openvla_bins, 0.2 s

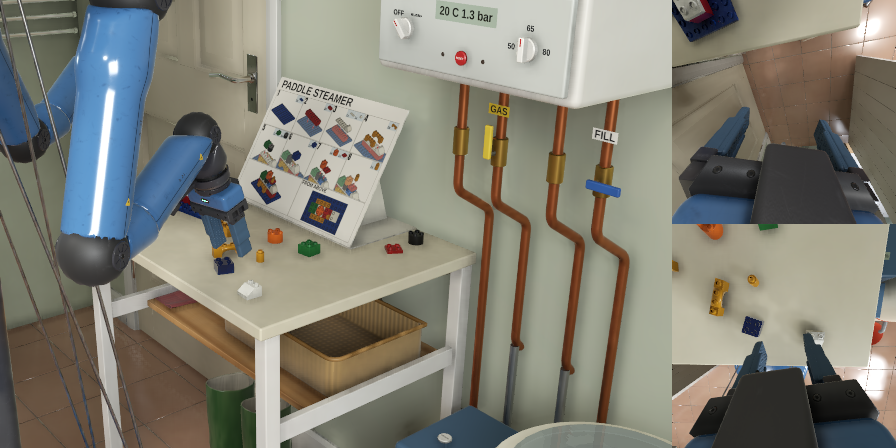R -188 35 1588, 18 82 55, 78 22 -59, 54. L -524 -168 2043, 2 91 42, -94 16 -30, 94. Base. Camera 677, 2 -94 -35

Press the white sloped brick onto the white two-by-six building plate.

137 142 103 134 154 136 147 128 128 128 128 128 128 255 128 128 128
